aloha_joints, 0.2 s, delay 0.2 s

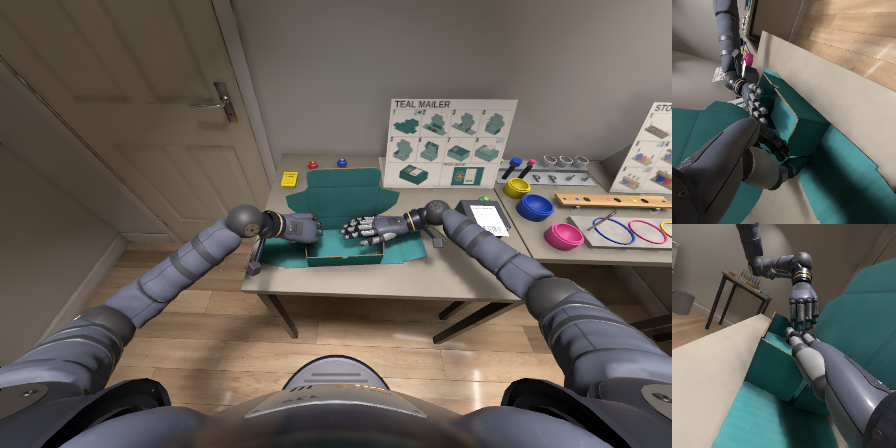R joints 39 36 -54 71 120 -67 -82, 488 -103 3, -16 46 -87, 4 89 46, 28, tips 53 105 74, 26 143 97, 5 153 102, -18 144 98, -40 123 85. L joints 29 38 -45 113 55 -58 -56, 497 85 55, 52 -2 -86, 7 100 2, 11, tips 15 -32 125, 20 -59 125, 4 -59 125, -13 -57 122, -29 -57 109. Torso joints 703. Base. Head 0 53. Camera 123 0 606, 61 0 -80, 0 -100 0
[0.499, 0.663, -0.783, 1.967, 0.958, -1.010, -0.975, 0.12, 0.015, -0.032, 0.125, 0.020, -0.059, 0.125, 0.004, -0.059, 0.125, -0.013, -0.057, 0.122, -0.029, -0.057, 0.109, 0.683, 0.623, -0.942, 1.247, 2.090, -1.178, -1.429, 0.30, 0.053, 0.105, 0.074, 0.026, 0.143, 0.097, 0.005, 0.153, 0.102, -0.018, 0.144, 0.098, -0.040, 0.123, 0.085, 0.703, 0.000, 0.000, 0.000, 0.000, 0.921]

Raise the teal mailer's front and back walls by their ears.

[0.499, 0.774, -0.632, 1.931, 1.415, -1.013, -1.080, 0.51, 0.015, -0.014, 0.124, 0.021, -0.079, 0.125, 0.004, -0.079, 0.125, -0.013, -0.080, 0.121, -0.028, -0.082, 0.109, 0.674, 0.613, -0.945, 1.223, 2.096, -1.186, -1.442, 0.32, 0.056, 0.103, 0.073, 0.026, 0.143, 0.097, 0.005, 0.154, 0.102, -0.018, 0.144, 0.098, -0.040, 0.122, 0.086, 0.702, 0.000, 0.000, 0.000, 0.001, 0.920]
